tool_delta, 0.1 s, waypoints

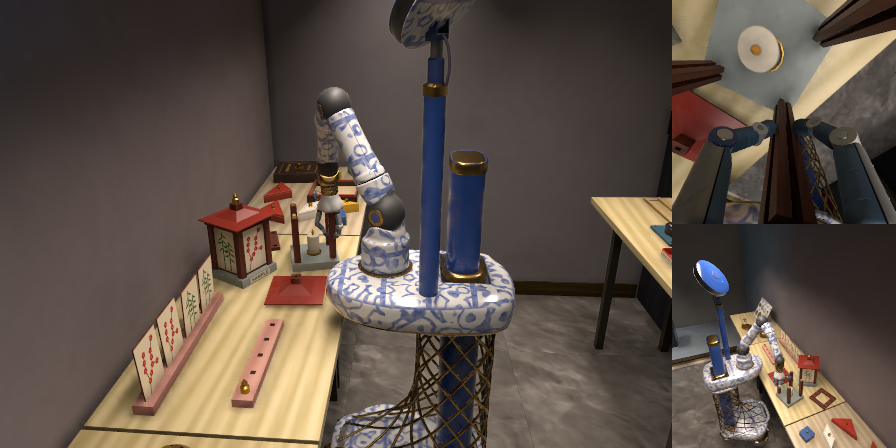R -40 789 1807, 3 100 0, 99 -3 10, 22, tips 0 -18 146, 17 10 146, -16 10 146. Base. Camera 920, -1 39 92, 100 3 0

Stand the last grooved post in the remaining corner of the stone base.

R500499517500500500485t500504499i485496493m515497494 B500500500
